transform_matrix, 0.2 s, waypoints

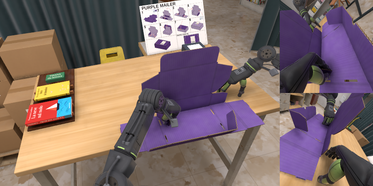R 568 -99 825, -4 7 -100, 18 98 6, 72, tips 15 3 125, 21 90 126, 4 90 125, -13 92 122, -28 93 108. L 504 227 818, 17 9 -98, -36 93 3, 0, tips 11 -35 124, 21 -47 125, 5 -47 123, -12 -47 121, -28 -49 109. Base. Camera -29 443 1461, 75 -15 -64, -24 -97 -6
right matrix: -0.984 0.176 -0.039 0.568 0.173 0.982 0.071 -0.099 0.051 0.063 -0.997 0.825; gripper: 0.072; thumb: 0.015 0.003 0.125; index: 0.021 0.090 0.126; middle: 0.004 0.090 0.125; ring: -0.013 0.092 0.122; little: -0.028 0.093 0.108
left matrix: -0.918 -0.359 0.167 0.504 -0.348 0.933 0.093 0.227 -0.189 0.028 -0.982 0.818; gripper: 0.000; thumb: 0.011 -0.035 0.124; index: 0.021 -0.047 0.125; middle: 0.005 -0.047 0.123; ring: -0.012 -0.047 0.121; little: -0.028 -0.049 0.109
base: 0.000 0.000 0.000

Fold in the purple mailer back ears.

right matrix: -0.992 0.124 -0.035 0.535 0.121 0.991 0.065 -0.078 0.043 0.060 -0.997 0.823; ring: -0.013 0.091 0.122
left matrix: -0.925 -0.350 0.148 0.502 -0.339 0.936 0.095 0.227 -0.172 0.038 -0.984 0.802; thumb: 0.019 -0.067 0.110; index: 0.019 -0.032 0.117; middle: 0.004 -0.044 0.121; ring: -0.012 -0.045 0.120
base: 0.000 0.000 -0.001
